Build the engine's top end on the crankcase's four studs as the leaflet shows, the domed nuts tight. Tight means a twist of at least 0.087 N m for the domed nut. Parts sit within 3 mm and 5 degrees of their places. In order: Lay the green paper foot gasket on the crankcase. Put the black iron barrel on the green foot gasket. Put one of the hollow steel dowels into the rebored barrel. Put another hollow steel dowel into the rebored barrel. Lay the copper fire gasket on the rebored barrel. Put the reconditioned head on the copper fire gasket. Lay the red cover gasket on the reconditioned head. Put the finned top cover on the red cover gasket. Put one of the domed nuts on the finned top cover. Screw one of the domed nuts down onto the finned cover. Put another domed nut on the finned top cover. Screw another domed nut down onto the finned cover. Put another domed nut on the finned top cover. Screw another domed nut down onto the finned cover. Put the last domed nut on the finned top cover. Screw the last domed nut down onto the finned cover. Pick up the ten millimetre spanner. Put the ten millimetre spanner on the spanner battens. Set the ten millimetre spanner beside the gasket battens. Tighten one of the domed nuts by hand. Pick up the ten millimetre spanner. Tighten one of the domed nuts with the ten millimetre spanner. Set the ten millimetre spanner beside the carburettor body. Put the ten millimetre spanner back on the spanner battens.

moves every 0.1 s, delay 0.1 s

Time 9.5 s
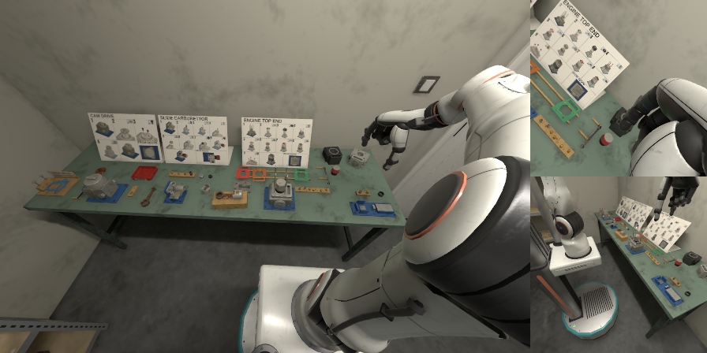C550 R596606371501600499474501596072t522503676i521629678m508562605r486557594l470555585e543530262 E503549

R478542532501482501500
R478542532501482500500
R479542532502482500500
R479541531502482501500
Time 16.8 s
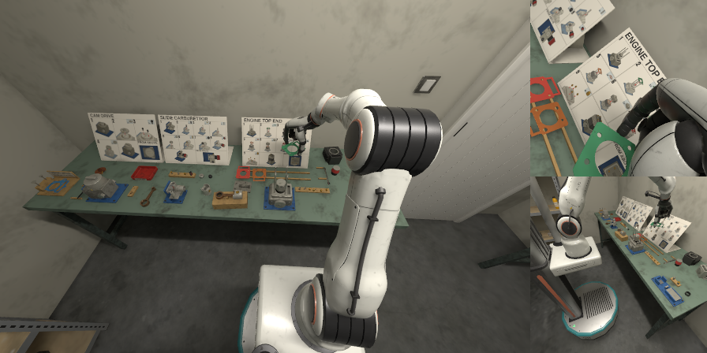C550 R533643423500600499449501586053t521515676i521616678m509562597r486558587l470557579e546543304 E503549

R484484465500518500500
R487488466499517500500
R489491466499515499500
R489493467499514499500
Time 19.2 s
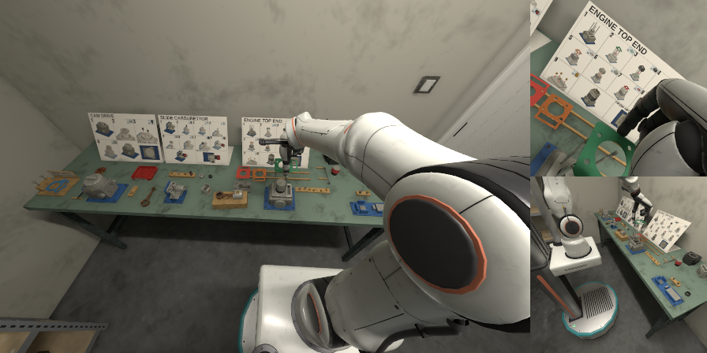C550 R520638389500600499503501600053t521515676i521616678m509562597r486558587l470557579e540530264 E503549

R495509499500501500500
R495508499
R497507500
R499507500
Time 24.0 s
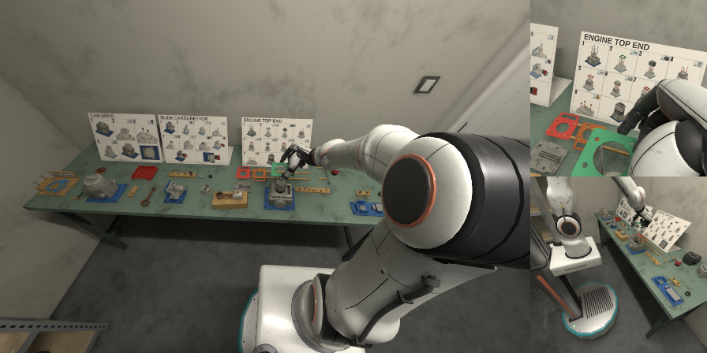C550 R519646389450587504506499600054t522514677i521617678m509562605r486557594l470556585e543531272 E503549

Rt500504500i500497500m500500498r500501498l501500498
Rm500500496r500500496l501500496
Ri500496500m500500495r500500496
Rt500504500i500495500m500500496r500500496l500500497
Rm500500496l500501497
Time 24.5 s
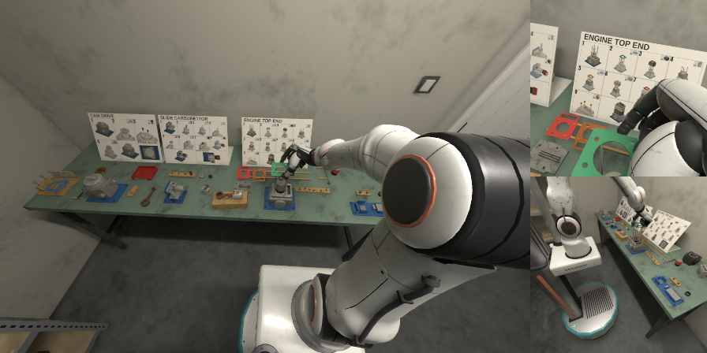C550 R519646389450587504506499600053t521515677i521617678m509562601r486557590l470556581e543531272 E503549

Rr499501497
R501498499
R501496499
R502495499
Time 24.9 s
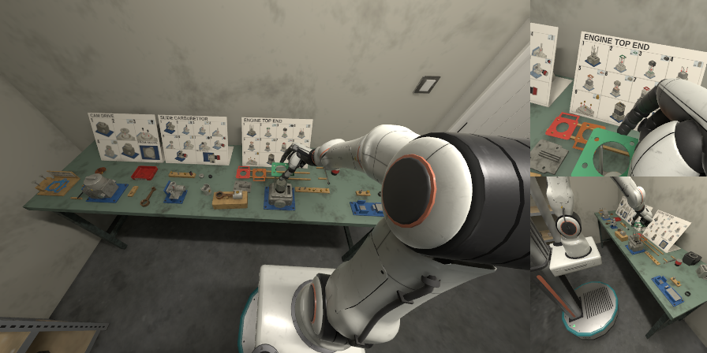C550 R519646389450587503506499600053t521515677i521616678m509562597r486557587l470557578e543531271 E503549

R504495500
R506497500500499500500
R504498499
hold
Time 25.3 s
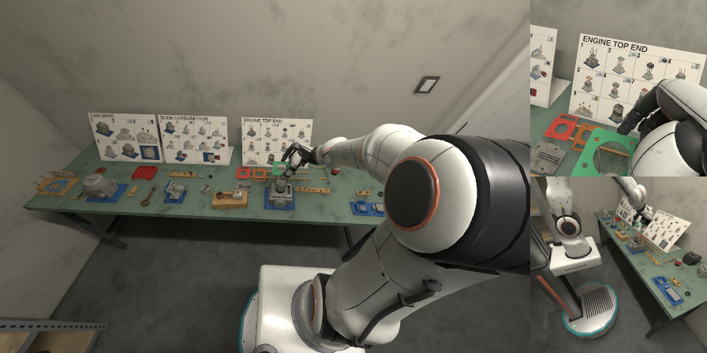C550 R520644389450587503505499600053t521515677i521616678m509562597r486557587l470557578e543531271 E503549

hold
hold
R501504500499500501500
R501507501498500502500
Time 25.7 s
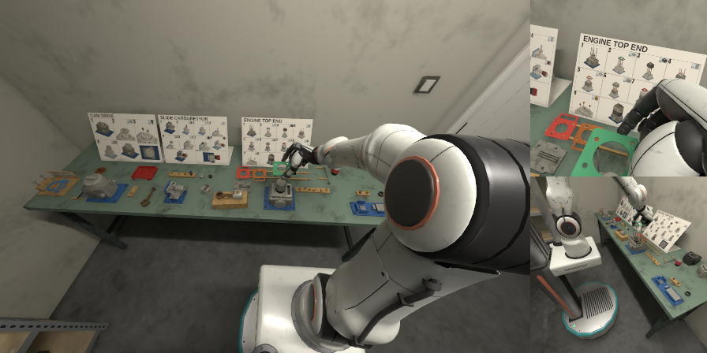C550 R521644389450587503505499600053t521515677i521616678m509562597r486557587l470557578e543531271 E503549

R501507501
R500505499
R500505499
R500504499t500505500i500496500r500501499
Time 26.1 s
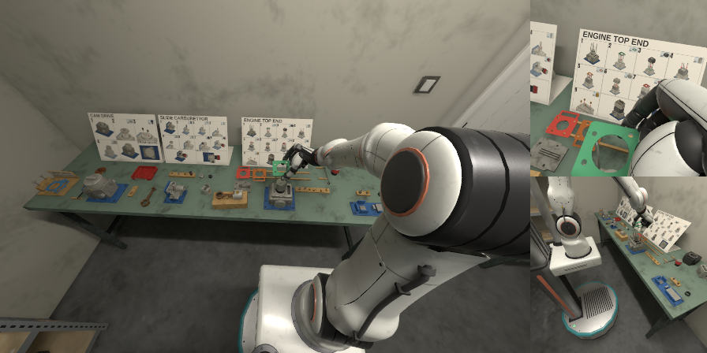C550 R521647389449586501505501600049t522518677i521613678m509562597r486557587l470557578e543532274 E503549

R500503499
hold
Rt500503500i500497499
hold
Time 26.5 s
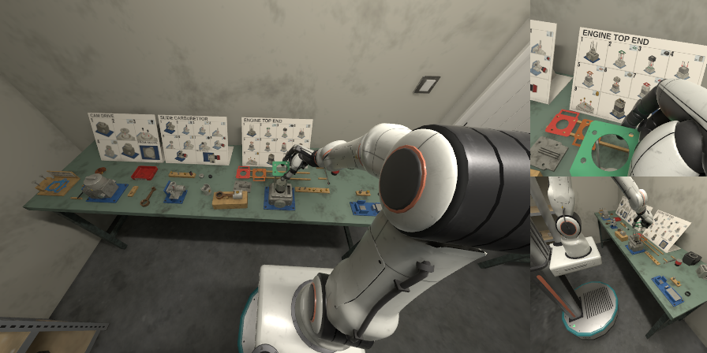C550 R521649389449586502505501600046t522520677i521611678m509562597r486558586l470557578e544532275 E503549

Ri500498499
Rt500501500i500500501
Rt500499500i500502501
Rt500498500i500502501
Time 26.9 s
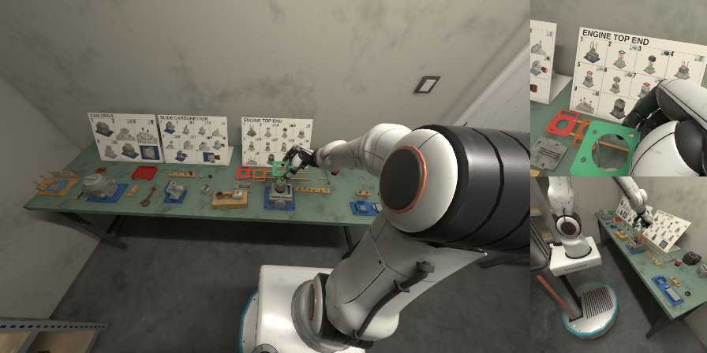C550 R521649389449586502505501600046t522519677i521611678m509562597r486558586l470557578e544532275 E503549

Rt500498500i500502500
Rt500497500i500503500
Rt500494500i500506500m500500501r500500501l500500501
Rt500491500i500511500m500500504r500500503l500500502
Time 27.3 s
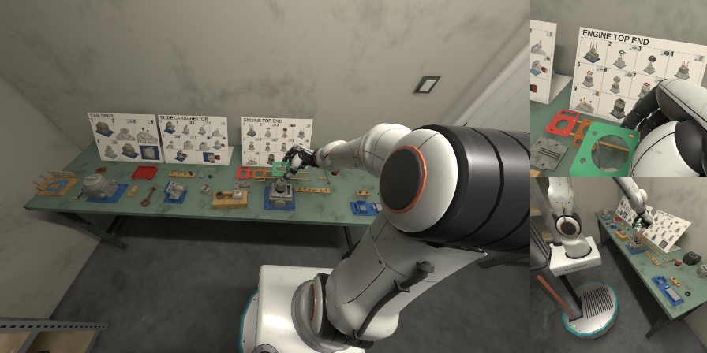C550 R521649389449586502505501600050t522517677i521614678m509562597r486558586l470557578e544532275 E503549

Rt500492500m500500506
Rm500500506r500500503l500500502
Rr500500503l500500502
Rm500500502r500500503l500500502
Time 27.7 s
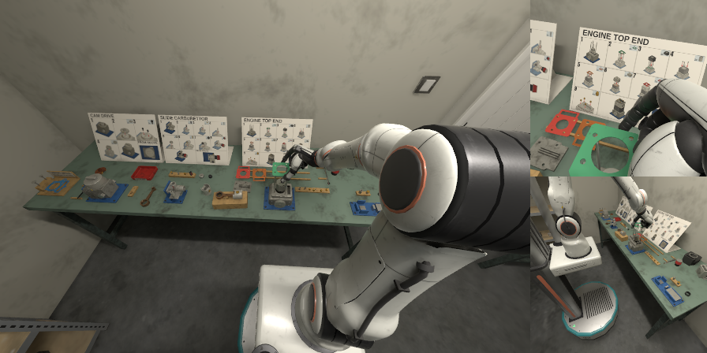C550 R521649389449586502505501600064t522508677i521624678m509562604r486558589l469557581e544532275 E503549

Rr500500503l501500502
hold
Rr500499502l501499501
Rl500499501
hold
Rl501499501
hold
R500497500500499500500
R499494500501498499500
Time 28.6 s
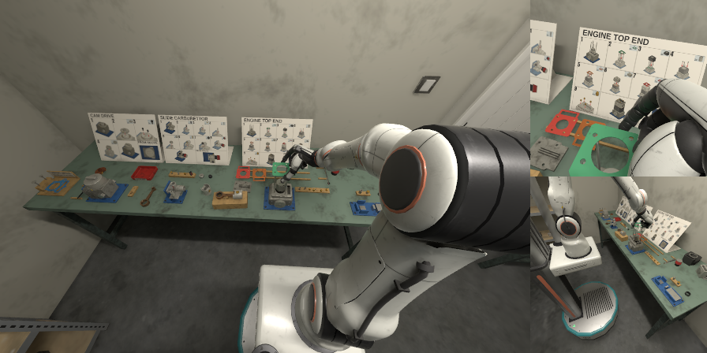C550 R521649389449586502505501600064t521508677i521624678m509562605r486557594l470555584e544532275 E503549

R499493500502498499500
R498494500502498499500
R499496500
hold
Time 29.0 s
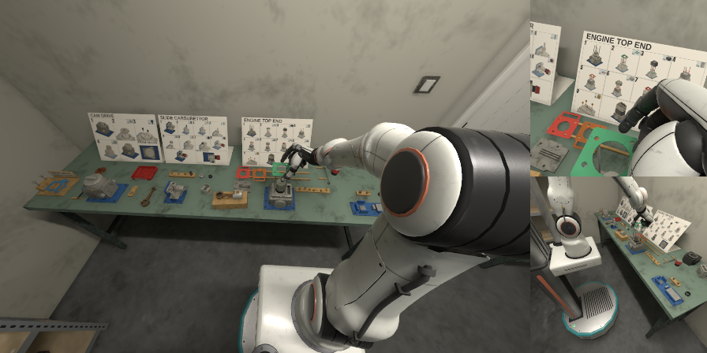C550 R520646390450587502502499600064t521508677i521624678m509562605r486557594l470555584e543532274 E503549

hold
hold
R501499498500501500500t500505500i501495500
R501498497500502500500
Ri500495500
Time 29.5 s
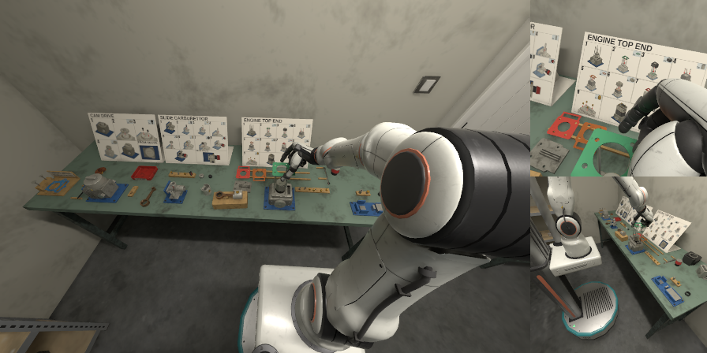C550 R520646389450587502503499600063t522508677i521624678m509562605r486557594l470555584e543531273 E503549

Rt500504500i500495500
Rt500504500i500495500
Rt500504500i500495500
Rt500501500i500499500
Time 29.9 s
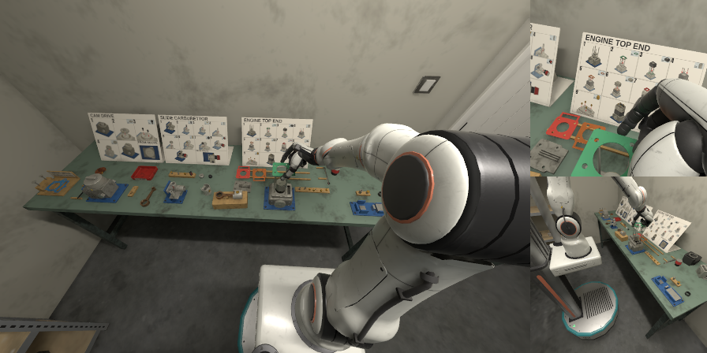C550 R520646389450587503504499600054t522514677i521616678m509562605r486557594l470555584e543531272 E503549

Rt500503500i500497500m500500498r500501497l500501498
Rm500500496r500500496l500501497
Rt500504500i500496500m500500495r500500496l500500496
Rm500500496r500500496l500500496
Ri500496500m500500496l500501497
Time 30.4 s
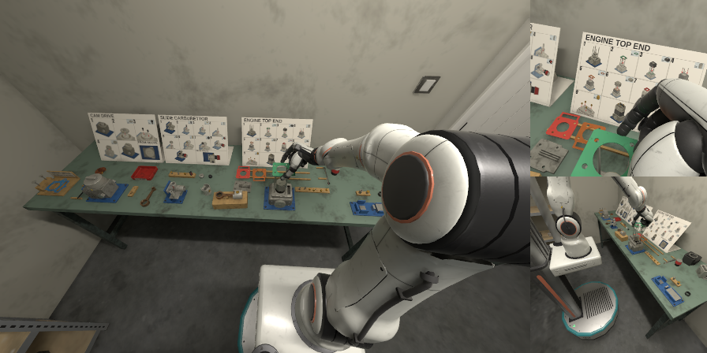C550 R520646389450587503504499600054t522514677i521616678m509562601r486557590l470556581e543531272 E503549

R501499499r500501497
R502497498r499502498
R503496498500501500500
hold
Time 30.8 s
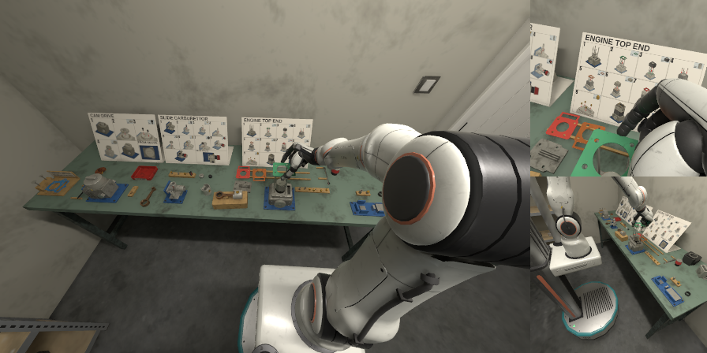C550 R520645389450587503504499600054t522514677i521616678m509562597r486558587l469557578e543531272 E503549

R501498499
hold
hold
R500500501499500500500
hold
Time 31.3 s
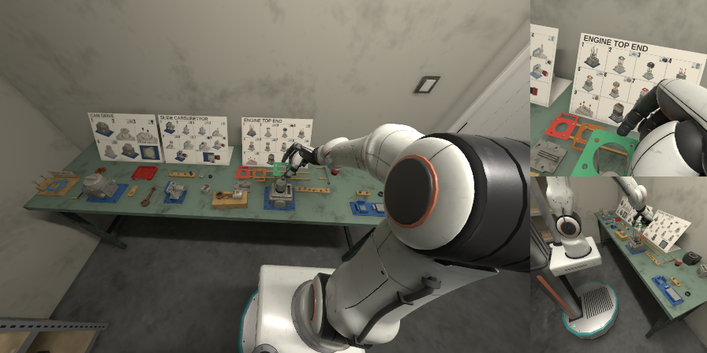C550 R521645389450587503505499600054t522514677i521616678m509562597r485559586l469557578e543531271 E503549

R500501501499500500500
R500501500
R500501499
R500501499
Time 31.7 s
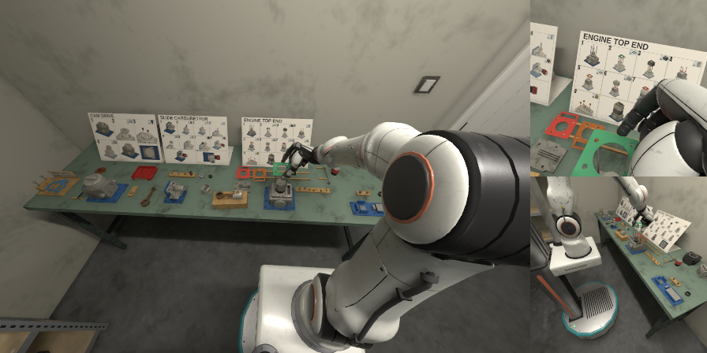C550 R521645389450587502505501600054t522514677i521616678m509562597r485559586l469557578e543531272 E503549

R500501499
R500501499
R501501499
R501501499
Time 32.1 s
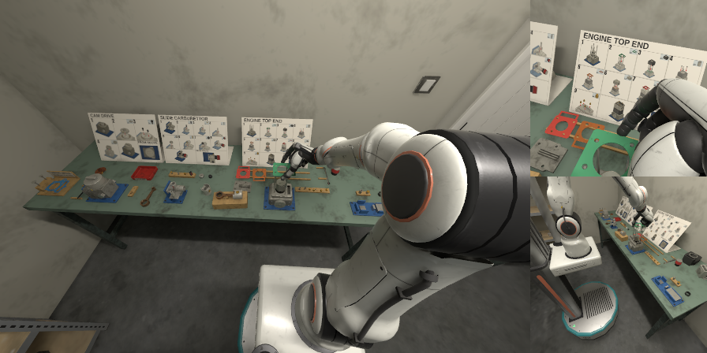C550 R520646389450587502505501600054t522514677i521616678m509562597r485559586l469557578e543531273 E503549

R500501499
hold
hold
hold
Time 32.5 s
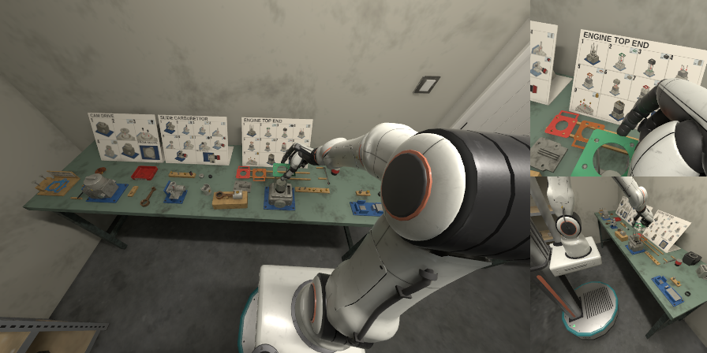C550 R520646389450587502505501600054t522514677i521616678m509562597r485559586l469557578e543531273 E503549

R501507499
R501514499
R501519499
R501518499
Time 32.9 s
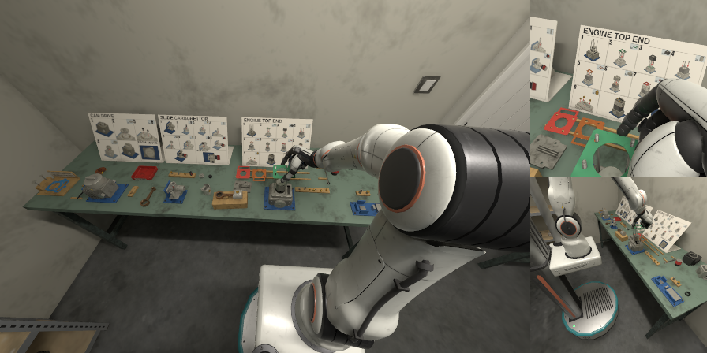C550 R521651389450587502505501600054t522514677i521616678m509562597r485559586l469557578e544532275 E503549

R500518499
R500518499
R500518499
R501518499
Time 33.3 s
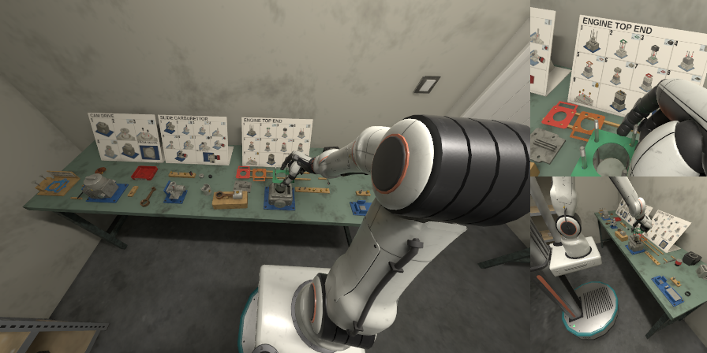C550 R521659389450587502504501600054t522514677i521616678m509562597r485559586l469557578e545533281 E503549

R501518499
R501519499
R500518499
R500518499
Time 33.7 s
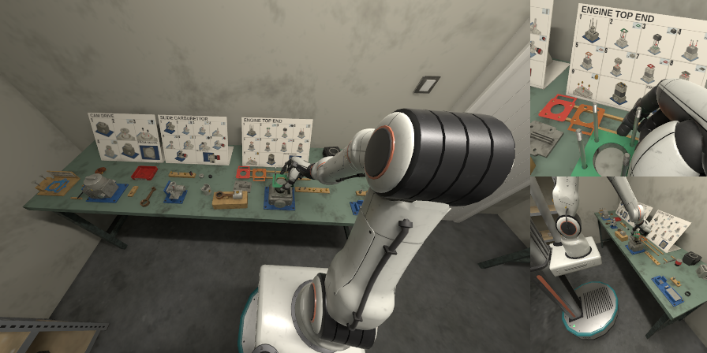C550 R521667389450587501504501600054t522514677i521616678m509562597r485559586l469557578e546535288 E503549

R500518498
R500518499501500500500
R501517499
R501516499
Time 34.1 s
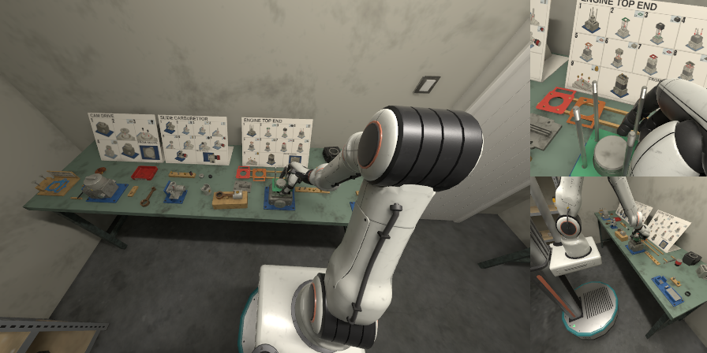C550 R520676389450587502504500600054t522514677i521616678m509562597r485559586l469557578e547538295 E503549

R500512499
R500508499
R500506499500500499500
R501506499
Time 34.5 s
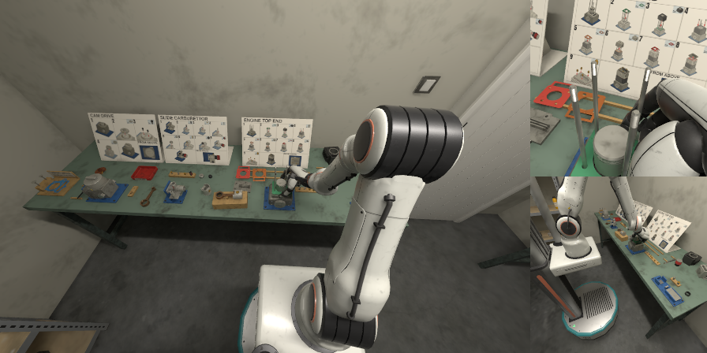C550 R521681389450587502504500600054t522514677i521616678m509562597r485559586l469557578e548540300 E503549

hold
hold
hold
hold
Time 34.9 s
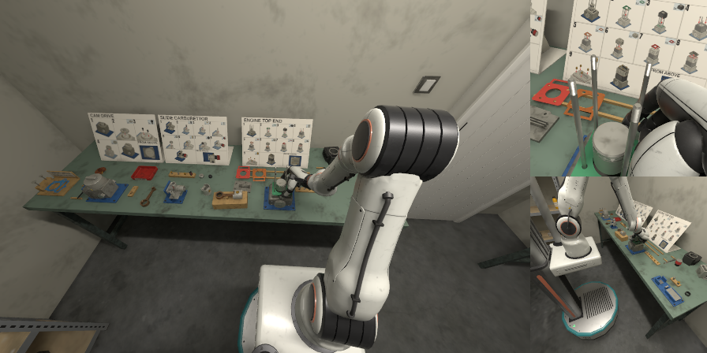C550 R521682389451587502504500600054t522514677i521616678m509562597r485559586l469557578e548541301 E503549

Rt499502500i500498500
Rt499500500i500499500
Rt500499500i500501500
Rt500498500i500502500
Rt500497500i500503500
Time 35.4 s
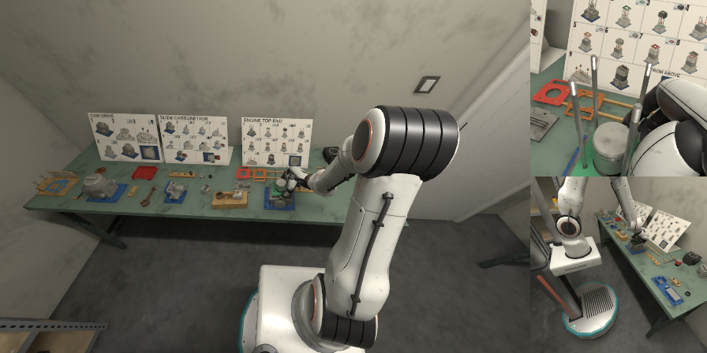C550 R521682389451587502504500600055t521513677i521616678m509562597r485559586l469557578e548541301 E503549

Rt500497500i500503500
Rt500495500i500507500m500500503r500500503l500500502
Rt500497500m500500505
Rm500500506l500500502
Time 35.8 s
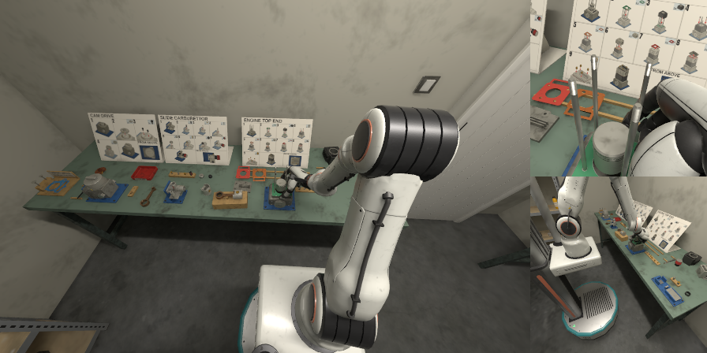C550 R521682389451587502504500600060t521510677i521621678m509562598r485559587l469557579e548541301 E503549

Rm500500505r500500503l501500502
Rr500500503l501500502
Rl501500502
Rr500499502l500499502
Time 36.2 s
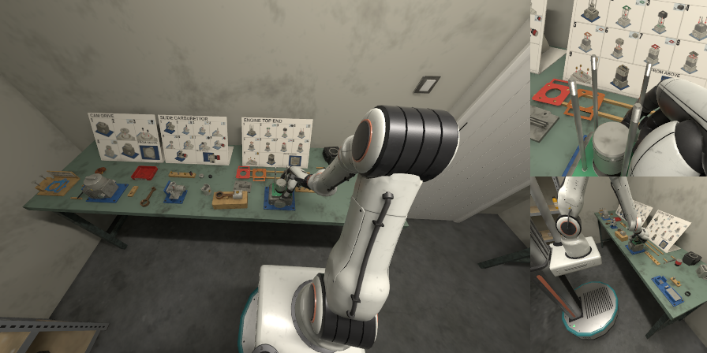C550 R521682389451587502504500600064t521508677i521625678m509562605r486558591l469557582e548541301 E503549

hold
R500493499r500499502l501499501
R500482499m500500501l501499501
R500469499
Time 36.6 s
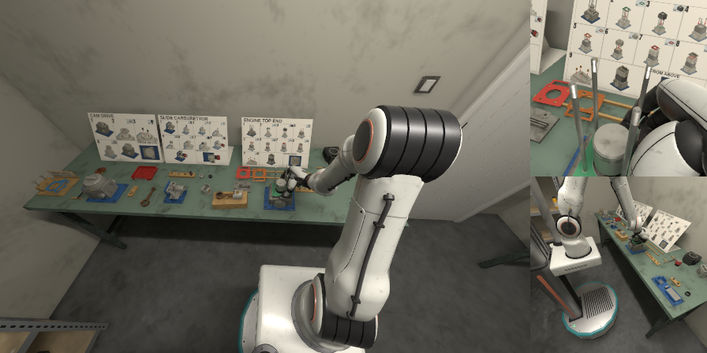C550 R521680389451587502504500600064t521508677i521625678m509562605r486557593l469556584e547541300 E503549

R500458499
R501452500
R501450500
R501450500
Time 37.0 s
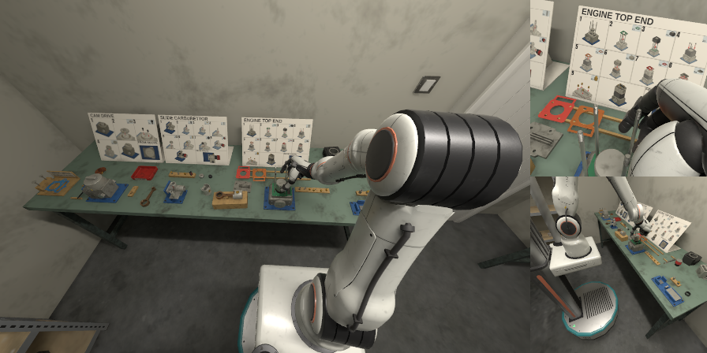C550 R521663389451587503505500600064t521508677i521625678m509562606r486557594l470555585e545535286 E503549

R500450500
R500457499
R500466500
R501479500
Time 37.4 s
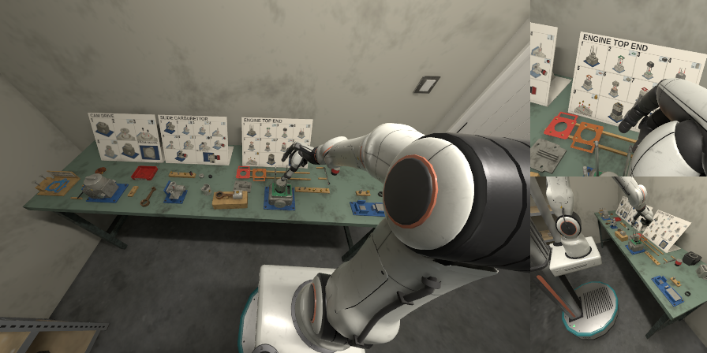C550 R521643389451587503505500600064t521508677i521625678m509562606r486557594l470555585e543531271 E503549

R500491500
R500497500
hold
hold
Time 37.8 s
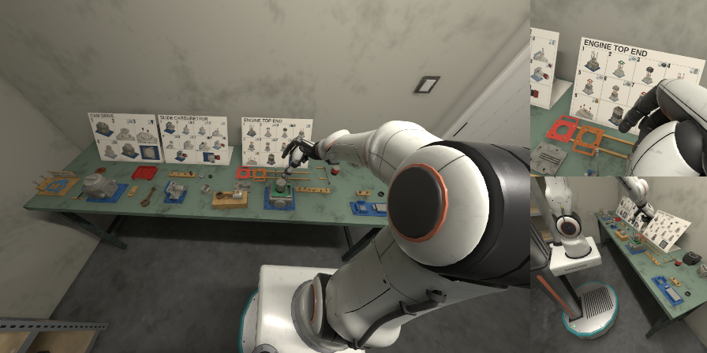C550 R521639389451587502504500600064t521508677i521625678m509562606r486557594l470555585e542531268 E503549

Rt500499500i501502500m500500501
Rt500494501i502508501m499501516r500500504l501500501
Rt500486500i505516500m498515544r499501534l502497520
Rt501482499i507515500m497555565r496537571l499513554
Rt500483498i507514499m498582554r496582572l492556567
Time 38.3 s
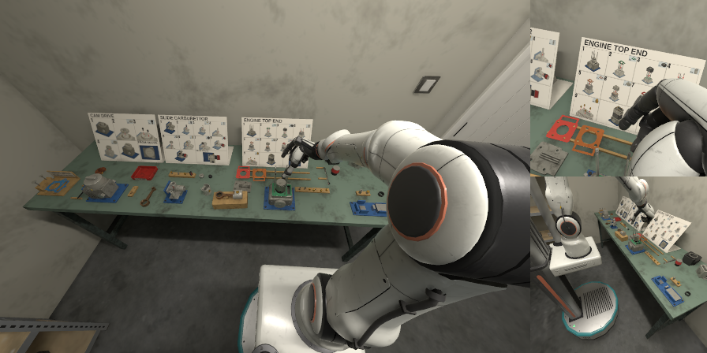C550 R521639389451587502504500600075t521501677i523634679m508562625r486555603l471553589e542531268 E503549

Rt500489498i504509498m499572526r498582543l489590540
Rm499538505r500558508l488577508
Rm500512500r501523498l497541491
Rm500503500
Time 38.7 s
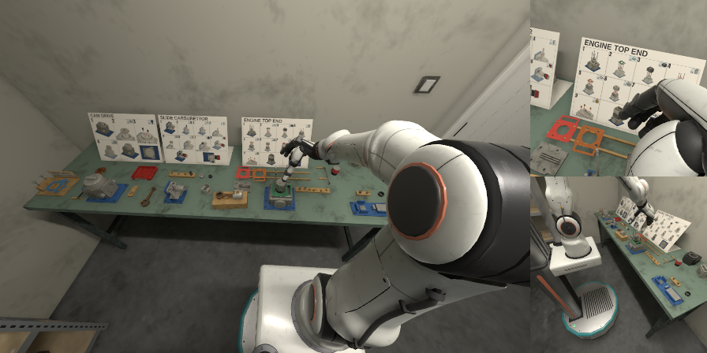C550 R521639389451587502504500600136t521484675i530648677m506646678r482639674l460634652e542531268 E503549

Rl502504498
hold
hold
hold
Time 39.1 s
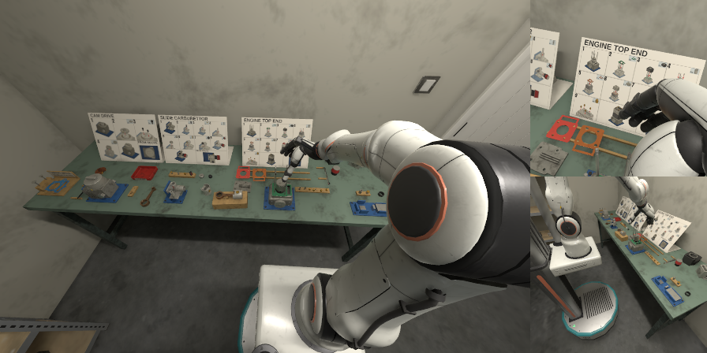C550 R521639389451587502504500600136t521484675i530649676m506649678r483649673l460646646e542531268 E503549

hold
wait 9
R507504501500493498500t500510502i500490502m500496500r500496500l500497502
R514510504501484496500m500490500r500491500l501493504
R522518509501474493500t500511503i500493502m500498500
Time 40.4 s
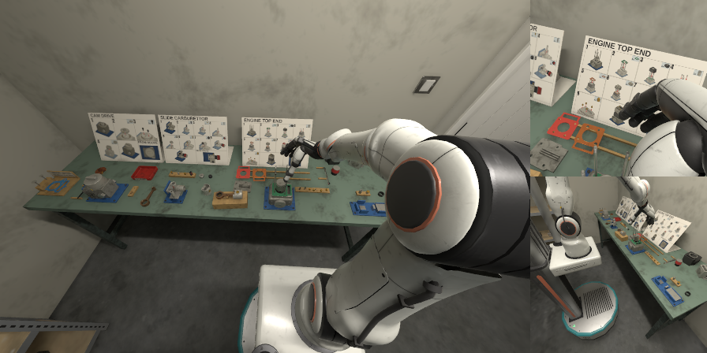C550 R523641390453588499497500600135t521489676i530643678m506647678r483647673l460646647e543531270 E503549

R528524510502466490500t500501500i500499500m500499500r500500499l500501500
R532527510504462489500t500500499m500497500r500498500l500499500
R532527509506461490500t500507501i500496501m500495500l500499501
R533528509507460491500t500499500i500499500m500499500r500498500
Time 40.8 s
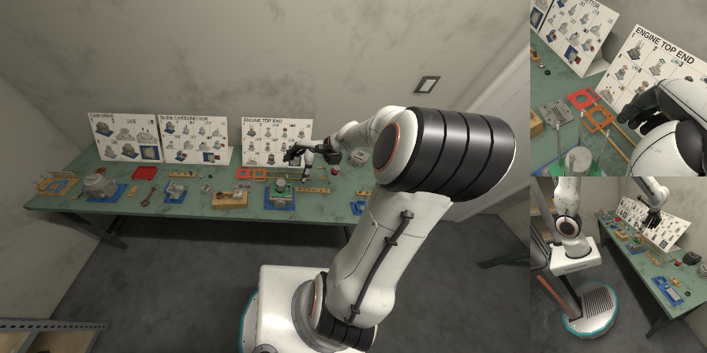C550 R536651393472595484448499585125t521494677i530639678m506642678r483642673l461640650e550537291 E503549

R533528508508461492500t500501500m500500499r500499500
R533528507510461493500t500507500i500497500m500498500
R532527506511462494500t500498499i500501499m500498500l500502499
R530525505510465496500l500501500
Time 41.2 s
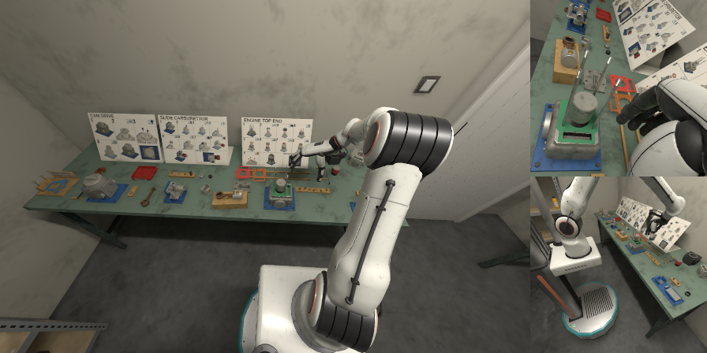C550 R551664397493599487408499540117t521500678i530636679m506639678r483640673l461640650e558549310 E503549

R528523504509468498500
R523518503507475499500l500499501
R515512502505483499500
R507506501503491499500
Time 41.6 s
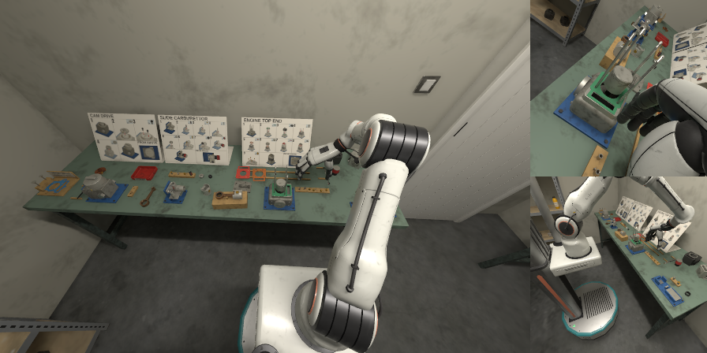C550 R562673399499600499400499498124t521494677i530639678m506639678r483640673l461640650e564560320 E503549

hold
hold
hold
hold
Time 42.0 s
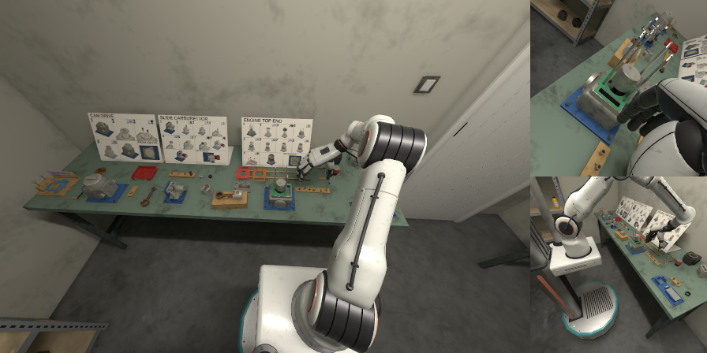C550 R563675400500600500400500493124t521494677i530639678m506639678r483640673l460640649e565562322 E503549

hold
R499498499
hold
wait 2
B502498500
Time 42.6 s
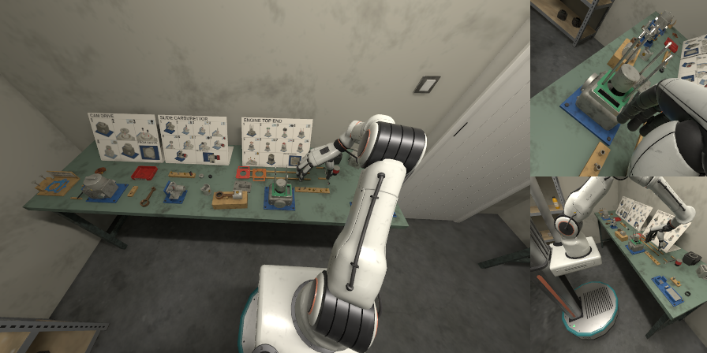C550 R563674400500600500400500493124t521494677i530639678m506639678r483640673l460640649e565561322 E503549

B509492500
B519484500
B528477501
B536470501
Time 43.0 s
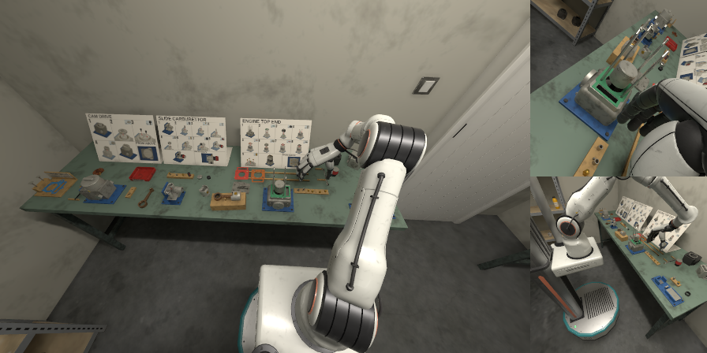C550 R563674400500600501400500493124t521494677i530639678m506639678r483640673l460640649e565561323 E503549

B542465500
B546461500
B549459501
B549459501
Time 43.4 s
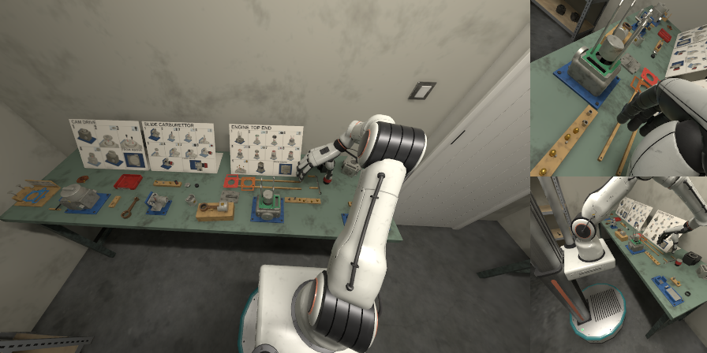C550 R563674400500600500400500493124t521494677i530639678m506639678r483640673l460640649e565561322 E503549

B547461501
B543464501
B537468500
B530475500
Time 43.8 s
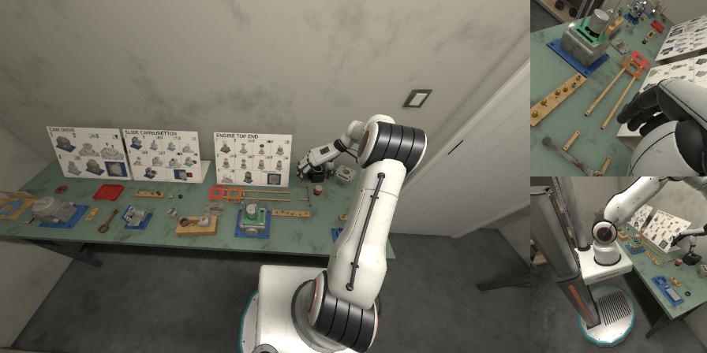C550 R563674400500600500400500493124t521494677i530639678m506639678r483640673l460640649e564561322 E503549

B522482500
B512491500
hold
hold
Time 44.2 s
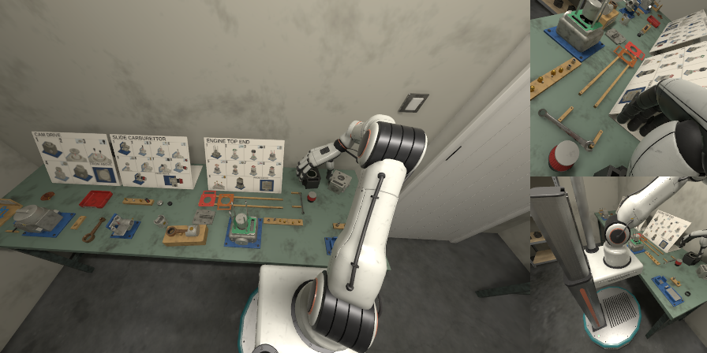C550 R563674399499600500400499493124t521494677i530639678m506639678r483640673l460640649e564561321 E503549

hold
hold
hold
hold
